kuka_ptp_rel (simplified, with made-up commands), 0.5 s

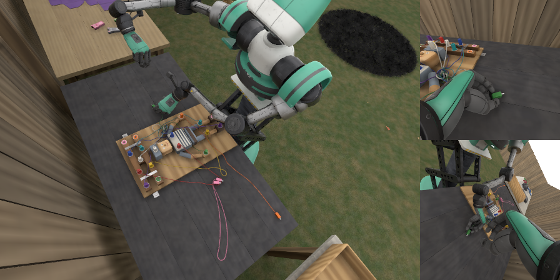R joints 75 72 -60 86 122 -95 -99, 454 -345 224, 19 8 -98, -39 92 0, 11, tips 22 31 124, 21 63 126, 5 50 120, -9 33 67, -20 34 60. L joints 52 -11 -89 71 -3 -73 134, 453 -251 4, 28 -53 -80, -88 -47 0, 8, tips 21 -31 125, 21 -63 125, 5 -44 116, -9 -33 67, -20 -34 60. Torso joints 281. Base. Camera 671 409 928, -34 -33 -88, -83 55 12

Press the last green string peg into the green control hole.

R: PTP_REL {A1 -0.01, A2 -0.05, A3 -0.01, A4 -0.17, A5 -0.01, A6 -0.06, A7 -0.11}
R: GRIP(11.3)
L: PTP_REL {A1 -0.26, A2 -1.00, A3 -0.03, A4 -2.22, A5 -0.29, A6 1.20, A7 0.13}
L: GRIP(10.2)
L: SET_thumb({thumb_x 0.5, thumb_y -0.9, thumb_z -0.1})
L: SET_index({index_x 0.0, index_y 2.0, index_z 0.0})
L: SET_middle({middle_x 0.0, middle_y -2.0, middle_z 2.3})
